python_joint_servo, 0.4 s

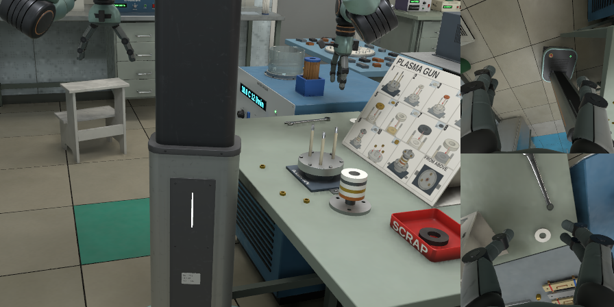R joints -1 36 95 37 -94 2, 415 -427 147, -1 1 -100, 100 2 -1, 77, tips 0 -47 145, 12 47 147, -12 46 146. L joints -23 31 138 30 -110 114, 276 289 225, 0 0 -100, 0 -100 0, 126, tips 0 75 145, 12 -74 147, -12 -74 147. Torso joints 945. Base. Camera -1274 -74 554, 93 -1 -37, 1 -100 4
right.servo_j([-0.009, 0.631, 1.664, 0.638, -1.641, 0.036])
right.gripper.move(0.077)
right.move_thumb(0.000, -0.047, 0.145)
right.move_index(0.012, 0.047, 0.147)
right.move_middle(-0.012, 0.046, 0.146)
left.servo_j([-0.402, 0.534, 2.416, 0.523, -1.913, 1.986])
left.gripper.move(0.126)
left.move_thumb(0.000, 0.075, 0.145)
left.move_index(0.012, -0.074, 0.147)
left.move_middle(-0.012, -0.074, 0.147)
torso.move(0.945)
base.move(0.000, 0.000, 0.000)

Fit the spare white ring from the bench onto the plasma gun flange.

right.servo_j([0.097, 0.657, 1.365, 0.657, -1.505, -0.146])
right.move_thumb(0.000, -0.048, 0.145)
right.move_index(0.012, 0.047, 0.146)
right.move_middle(-0.012, 0.047, 0.146)
left.servo_j([-0.403, 0.535, 2.417, 0.523, -1.913, 1.987])
base.move(0.000, 0.000, 0.001)
